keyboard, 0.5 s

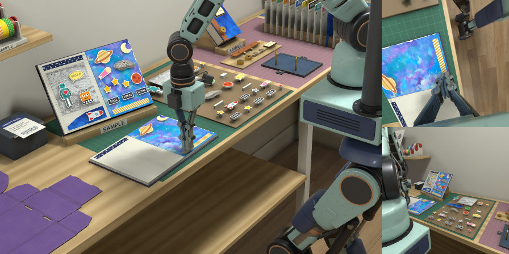R -48 881 1481, 2 100 0, 80 -1 -60, 0. Base. Camera 917, -2 49 87, 100 4 0

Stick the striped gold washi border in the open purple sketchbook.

> d2 r7 w3
